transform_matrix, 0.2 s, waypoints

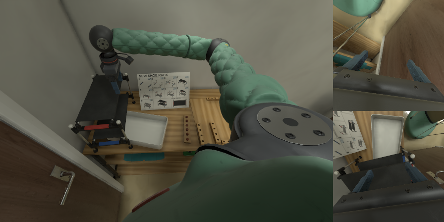R 657 -177 1252, 0 0 -100, -85 53 0, 90. L 155 299 697, 49 -6 -87, 21 98 5, 110. Base. Head -38 50. Camera 117 -48 1654, 50 -40 -77, -62 -79 0
right matrix: -0.530 -0.848 -0.002 0.657 -0.848 0.530 -0.001 -0.177 0.002 0.001 -1.000 1.252; gripper: 0.090
left matrix: -0.847 0.209 0.488 0.155 0.206 0.977 -0.061 0.299 -0.489 0.049 -0.871 0.697; gripper: 0.110
base: 0.000 0.000 0.000
head: -0.667 0.870

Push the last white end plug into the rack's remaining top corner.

done
